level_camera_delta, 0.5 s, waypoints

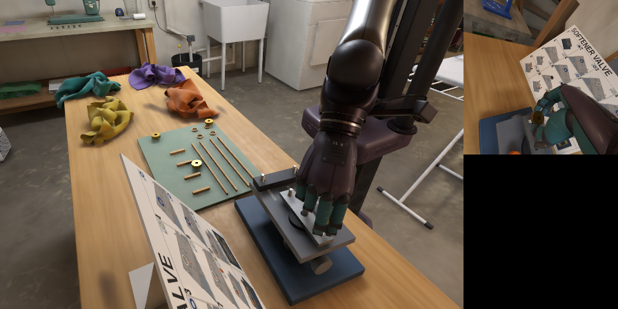R 155 346 297, 0 100 -1, -38 -1 -93, 21, tips 15 28 124, 24 64 126, 6 64 125, -10 42 56, -22 42 51. Base. Camera 492, 1 59 80, 100 -1 0

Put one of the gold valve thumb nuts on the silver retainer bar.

R500516500499500500485t500509498i499495499m500495498r499501499l500500500 B500500500
